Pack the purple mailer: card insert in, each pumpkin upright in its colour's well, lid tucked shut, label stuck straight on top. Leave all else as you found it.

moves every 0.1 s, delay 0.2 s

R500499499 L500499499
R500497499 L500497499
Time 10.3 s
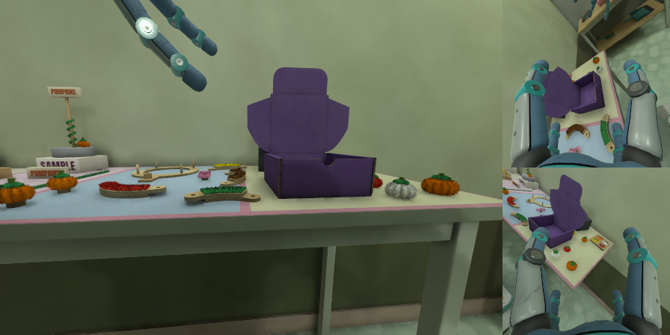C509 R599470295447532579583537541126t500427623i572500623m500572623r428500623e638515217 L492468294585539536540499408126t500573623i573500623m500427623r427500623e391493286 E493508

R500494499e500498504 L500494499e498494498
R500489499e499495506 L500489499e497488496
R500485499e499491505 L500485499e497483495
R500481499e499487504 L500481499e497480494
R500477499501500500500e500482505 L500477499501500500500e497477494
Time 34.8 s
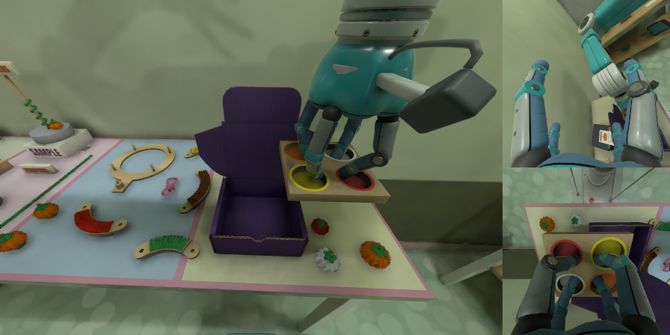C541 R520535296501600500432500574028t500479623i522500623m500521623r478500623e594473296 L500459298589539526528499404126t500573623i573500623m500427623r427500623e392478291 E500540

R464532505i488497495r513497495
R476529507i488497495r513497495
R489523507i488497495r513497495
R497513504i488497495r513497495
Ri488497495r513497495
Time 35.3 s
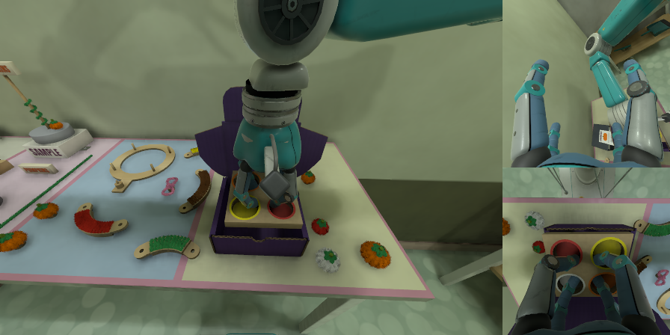C541 R503553299500600499432501573028t500479623i522500623m500521623r478500623e573486299 L500459298589539526528499404126t500573623i573500623m500427623r427500623e392478291 E500540

R500498499501500500500i488497495m500490496r513497495
R501498499i488497495r513497495
Ri488497495r513497495
Ri488497495r513497495
R500499500i488497495r513497494
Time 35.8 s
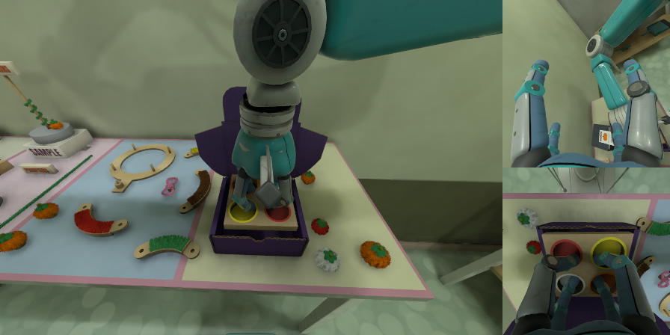C541 R503554299500600500432500573029t500479623i522500623m500521623r478500623e573487299 L500459298589539526528499404126t500573623i573500623m500427623r427500623e392478291 E500540

R501502503i488497495r513497494
R501507506i488497495r513497494
R501516506i487497495r513497495
R501525504i487497495r513497495
R500529502i487497495r513497495
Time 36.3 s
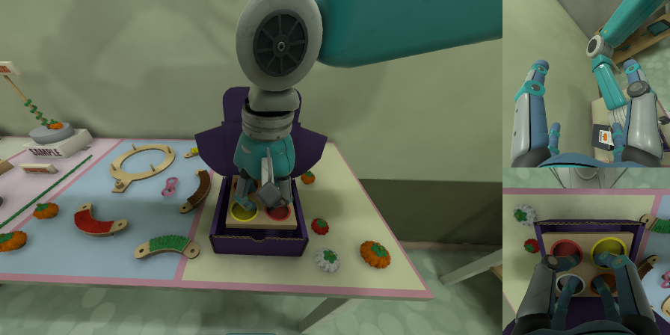C541 R503558302500600500432500573029t500479623i522500623m500521623r478500623e573489298 L500459298589539526528499404126t500573623i573500623m500427623r427500623e392478291 E500540

R500528500i487497495r513497495
R499523498t500510496i487497495r513497494e496511496
R498518495i487497494r513497494e496507497
R496509491i487497494r513497494
R495502488t500509496i487497495r513497495
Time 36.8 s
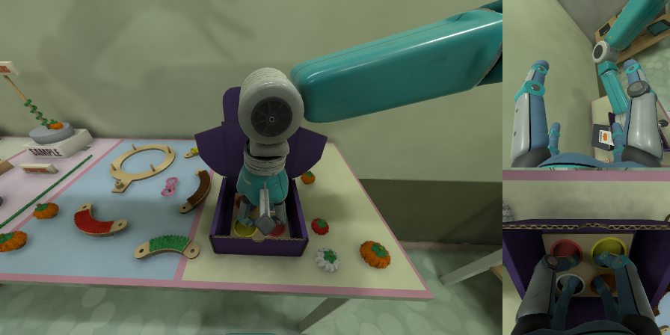C541 R503573301500600500432500573028t500479623i522500623m500521623r478500623e571496296 L500459298589539526528499404126t500573623i573500623m500427623r427500623e392478291 E500540

R494498486i487497495r513497495
R494498485i488497494r513497494
R494499486i487496494m500491496r513496494
R494499486i487496494r513496494
R496499488i488496495r513496494
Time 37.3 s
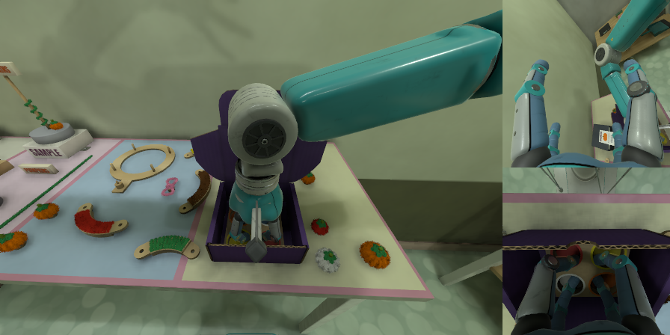C541 R500574295500600500432500573029t500479623i522500623m500521623r478500623e568498295 L500459298589539526528499404126t500573623i573500623m500427623r427500623e392478291 E500540

R497499491i488496495r513496495
Ri488496495r513496495
R499498498i487496495r513496495
Ri488496495r513496495
Ri488496495r513496495
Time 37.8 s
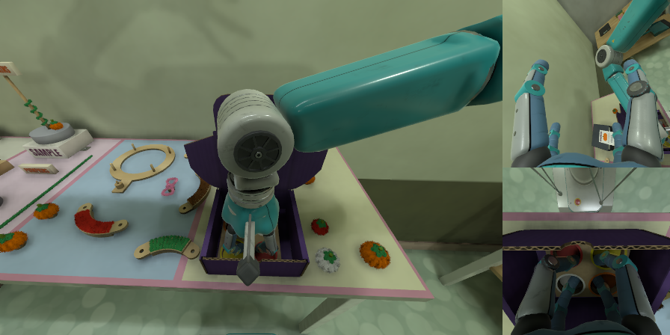C541 R498574291500600500432500573029t500479623i522500623m500521623r478500623e567499294 L500459298589539526528499404126t500573623i573500623m500427623r427500623e392478291 E500540

Rt500510496i487496495r513496495
Ri487496495r513496495
R501499500i487496495r513496495
R503499503500499500500i487496495r513496495
R506499505i487496495r513496494
R507499506500499500500i487496495m500491497r513496494
R506499505500498500500i487496495r513496494
R504499503i487496495r513496495
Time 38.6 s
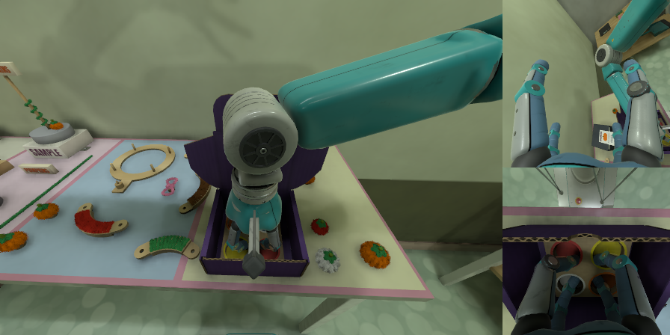C541 R500574293500600500431500572029t500479623i522500623m500521623r478500623e569499295 L500459298589539526528499404126t500573623i573500623m500427623r427500623e392478291 E500540

Ri487496495r513496495
Ri487496494r513496494
Ri487496494r513496494
Rt500507497i490497496m500493497r510497496
Rt500502499i497499499m500498499r503499499
Rt500499500i501500500m500501500r499500500
Rt500498500i502500500m500502500r498500500
Rt500497500i503500500m500503500r497500500
Rt500496500i504500500m500504500r496500500
Rt500495500i505500500m500505500r495500500
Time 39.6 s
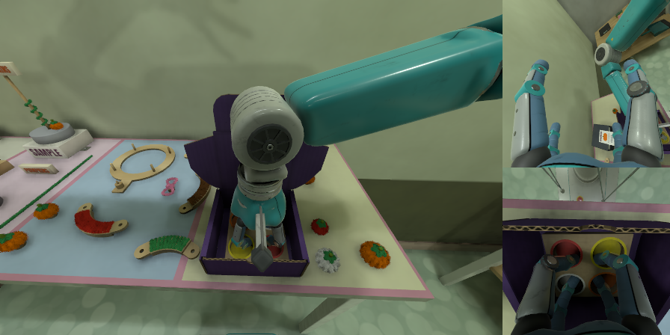C541 R501574294500600500430500571033t500477623i524500623m500523623r476500623e570498295 L500459298589539526528499404126t500573623i573500623m500427623r427500623e392478291 E500540

Ri503500500
Ri502500500m500503500r498500500
hold
hold
hold
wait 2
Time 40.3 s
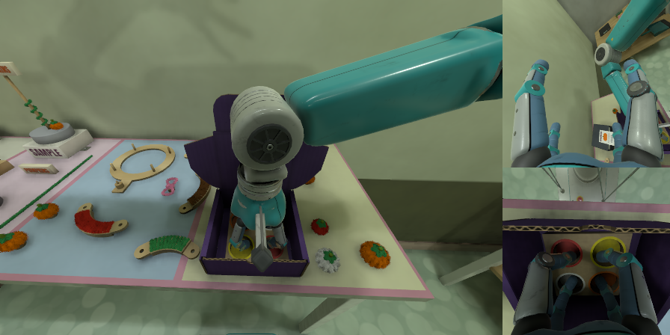C541 R501574294500600500430500571044t500472623i529500623m500529623r471500623e570498295 L500459298589539526528499404126t500573623i573500623m500427623r427500623e392478291 E500540

R500493499t500496500i504500500m500504500r496500500
R500485499
R500472500
R500461500
R501452499t500499500
R503449497500497500500
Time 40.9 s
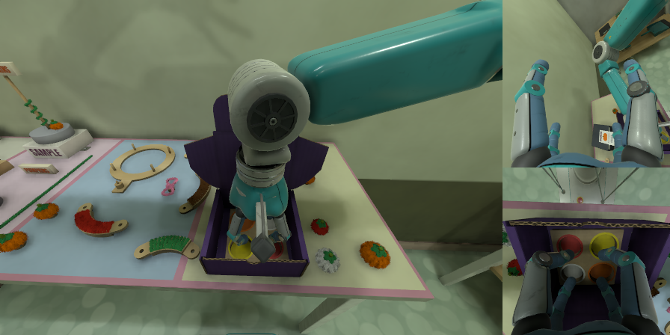C541 R501565294500600500430500571051t500468623i532500623m500532623r468500623e571495296 L500459298589539526528499404126t500573623i573500623m500427623r427500623e392478291 E500540

R509453491502489500500e510469507
R515459486504480500500
R521465486504475500500
R525470490504474500500
R530473499504473500500
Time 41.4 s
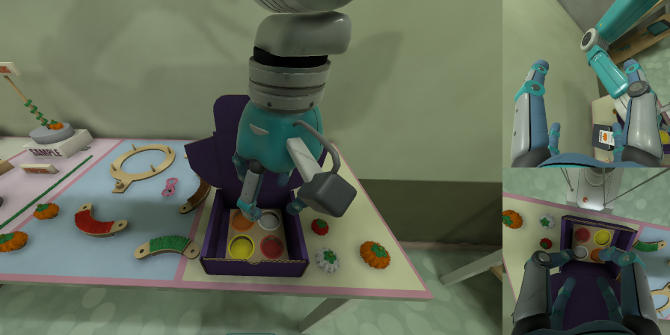C541 R506541290499600504417497555052t500467623i532500623m500533623r468500623e576480300 L500459298589539526528499404126t500573623i573500623m500427623r427500623e392478291 E500540

R534474508505473501500
R537478518505474501500
R538482526505474500500
R535486533504475500500
R533489538504475500500
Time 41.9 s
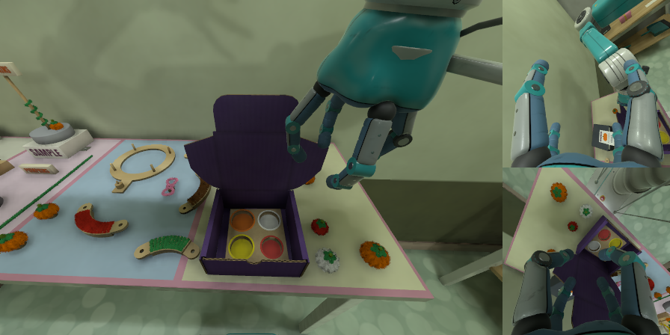C541 R525527297494599512400493504052t500467623i532500623m500533623r468500623e600466294 L500459298589539526528499404126t500573623i573500623m500427623r427500623e392478291 E500540

R530495542505475500500
R526500543505474500500
R520506542505473500500
R513510539505473501500
R506516532505473501500
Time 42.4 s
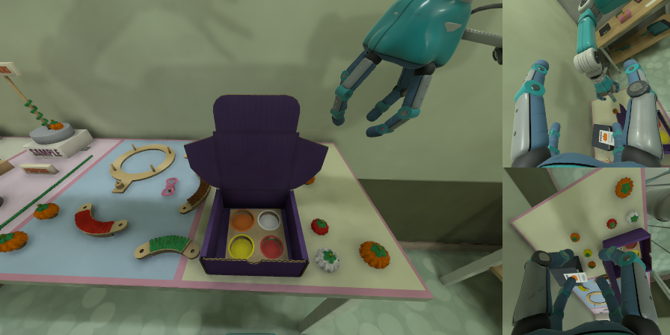C541 R540526319487598515410494457052t500467623i532500623m500533623r468500623e614464286 L500459298589539526528499404126t500573623i573500623m500427623r427500623e392478291 E500540

R499520523506473500500
R492526515506472500500e493514505
R485529508505474500500
R473531504504481500500
R463531501502490500500
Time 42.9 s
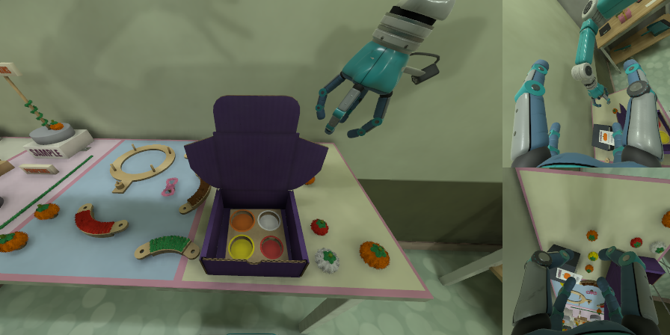C541 R539539331478597514441499419052t500467623i532500623m500533623r468500623e611472288 L500460298589539526528499404126t500573623i573500623m500427623r427500623e392478291 E500540

R460532498501496501500
R463533497
R475529496
R485523495
R493512496
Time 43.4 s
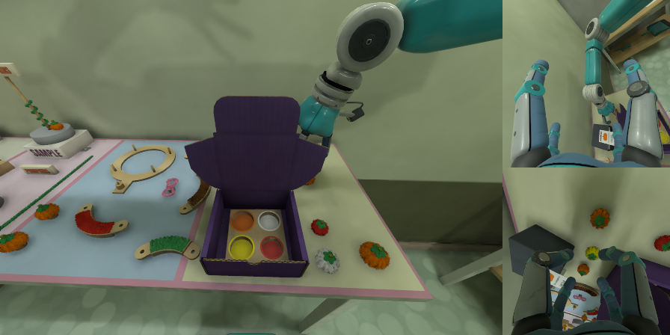C541 R521557330476596514449500414052t500467623i532500623m500533623r468500623e596485294 L500460298589539526528499404126t500573623i573500623m500427623r427500623e392478291 E500540

R498503498
hold
hold
Rt500515500i493500502m500513500r501500500
Ri490500500
Rt500513500i484500495m500513500
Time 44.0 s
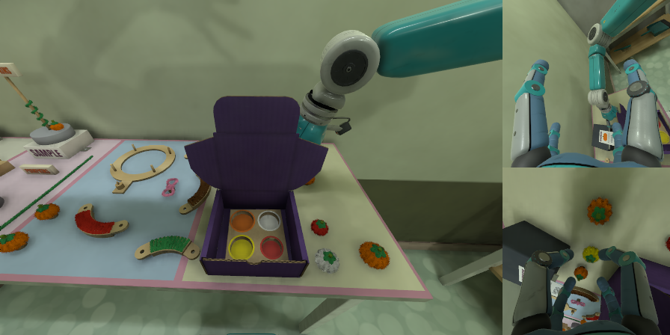C541 R519561330476596514449500414051t500470623i532500624m500534623r468500623e594487294 L500460298589539526528499404126t500573623i573500623m500427623r427500623e392478291 E500540

Ri484500495
Ri485500494m500504500
Rt500501500i486500493
Ri486500492
Ri487500491
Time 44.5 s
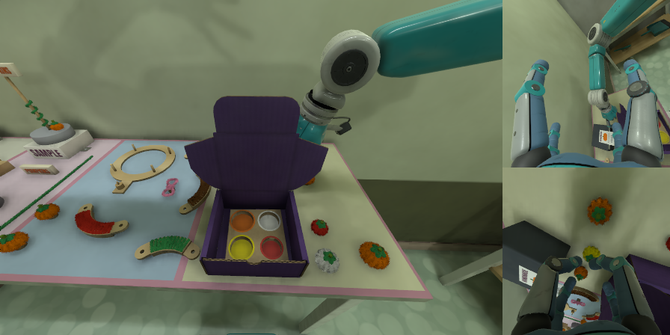C541 R519561330476596514449500414051t500483623i510500618m500547623r468500623e594487294 L500460298589539526528499404126t500573623i573500623m500427623r427500623e392478291 E500540

Ri488500490
Ri489500490
Ri489500489
Ri490500489
R500501500i491500488
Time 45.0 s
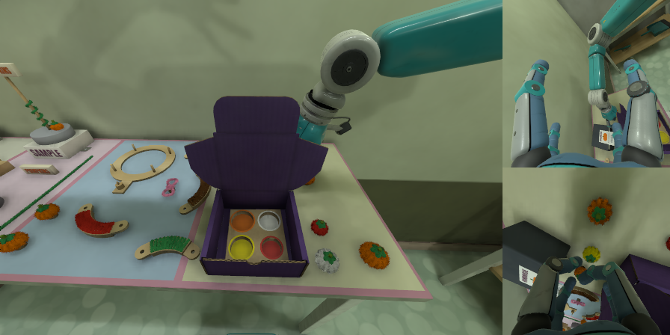C541 R519561330476596514449500414051t500483623i493500604m500547623r468500623e594487294 L500460298589539526528499404126t500573623i573500623m500427623r427500623e392478291 E500540

R499510502i492500488
R498519504i495500490
R498522504i497500492
R497520503i499500493
R497517502i500500494
